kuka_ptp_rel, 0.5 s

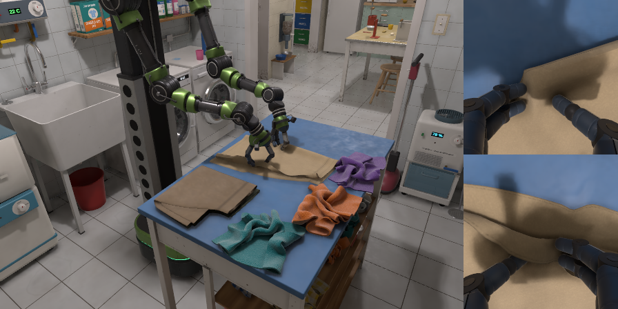R joints -15 16 69 10 -46 164, 607 -69 880, 0 -1 -100, -90 -44 0, 32, tips 0 -23 143, 12 26 145, -12 28 145. L joints -9 15 70 17 -48 152, 609 108 879, 0 0 -100, 87 -50 0, 31, tips 0 22 143, 12 -25 145, -12 -25 145. Torso joints 780. Base. Camera 1222 -1120 1638, -51 70 -51, 82 57 -3

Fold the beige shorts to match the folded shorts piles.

R: PTP_REL {A1 -0.01, A2 -0.06, A3 0.10, A4 -0.01, A5 -0.02, A6 0.02}
R: GRIP(34.6)
R: SET_thumb({thumb_x 0.0, thumb_y -9.3, thumb_z 3.2})
R: SET_index({index_x 0.0, index_y 6.0, index_z 2.1})
R: SET_middle({middle_x 0.0, middle_y 5.7, middle_z 1.5})
L: PTP_REL {A1 -0.01, A2 -0.06, A3 0.10, A4 -0.01, A5 -0.02, A6 0.01}
L: GRIP(35.5)
L: SET_thumb({thumb_x 0.0, thumb_y 8.6, thumb_z 3.4})
L: SET_index({index_x 0.0, index_y -5.4, index_z 1.5})
L: SET_middle({middle_x 0.0, middle_y -5.6, middle_z 1.2})
